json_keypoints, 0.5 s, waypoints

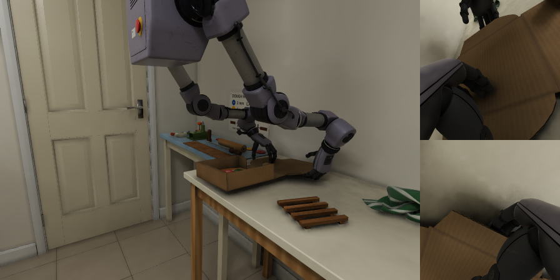R 590 -121 59, 15 92 -37, -6 -37 -93, 60, tips 15 9 124, 24 84 125, 5 84 126, -14 85 122, -36 86 109. L 551 129 18, 4 -9 -100, -34 94 -10, 86, tips 14 6 123, 25 -94 125, 5 -96 125, -15 -95 122, -38 -93 108. Base. Camera -250 -736 370, 48 85 -22, 87 -49 2
{"right": {"points": [571.9, -231.3, 103.9, 592.3, -106.7, 96.0, 587.8, -136.2, 22.1], "thumb": [15.1, 9.5, 124.3], "index": [23.9, 84.0, 125.1], "middle": [5.0, 84.2, 125.6], "ring": [-14.2, 84.7, 121.9], "little": [-36.3, 86.2, 108.9]}, "left": {"points": [546.3, 139.8, 137.3, 533.1, 178.5, 12.7, 569.0, 79.5, 23.1], "thumb": [13.6, 5.5, 123.5], "index": [24.8, -94.3, 125.4], "middle": [5.0, -96.2, 125.3], "ring": [-15.0, -94.5, 121.6], "little": [-37.7, -92.9, 107.7]}, "base": [0.0, 0.0, 0.000]}

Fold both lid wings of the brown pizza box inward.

{"right": {"points": [572.0, -229.7, 103.7, 593.5, -105.3, 98.5, 588.9, -132.9, 24.2], "thumb": [15.2, 9.4, 124.3], "index": [23.5, 84.2, 125.1], "middle": [5.0, 84.9, 125.7], "ring": [-14.5, 84.4, 121.5], "little": [-35.1, 80.3, 109.9]}, "left": {"points": [551.7, 121.7, 131.3, 534.1, 171.2, 12.6, 567.8, 78.0, 10.1], "thumb": [15.1, 0.7, 124.2], "index": [24.6, -94.8, 125.4], "middle": [5.0, -95.0, 125.1], "little": [-37.6, -93.1, 107.8]}, "base": [0.1, 0.0, 0.000]}
